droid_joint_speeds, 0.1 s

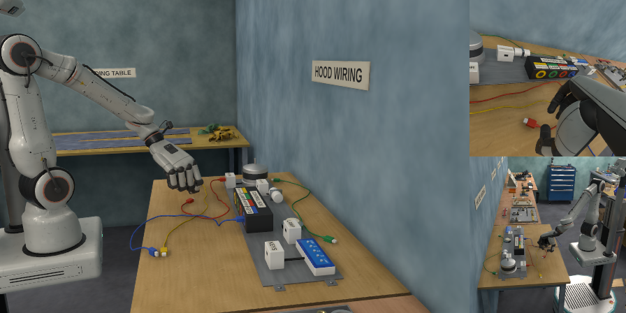R joints -31 -11 137 -64 62 99, 465 94 39, 12 9 -99, 60 -80 0, 15, tips 24 41 155, 24 93 157, 9 61 106, -14 57 94, -30 55 84. Torso joints 411. Base. Camera 251 -1172 483, 29 93 -24, 95 -30 -2

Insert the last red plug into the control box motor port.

[-0.07, 0.27, -0.04, -0.21, -0.25, 0.15, 0.89, 0.000, 0.000, 0.000, 0.000, 0.000, 0.000, 0.000, 0.000, 0.000, 0.000, 0.000, 0.000, 0.000, 0.000, 0.000, 0.000, 0.000, 0.000, 0.00]
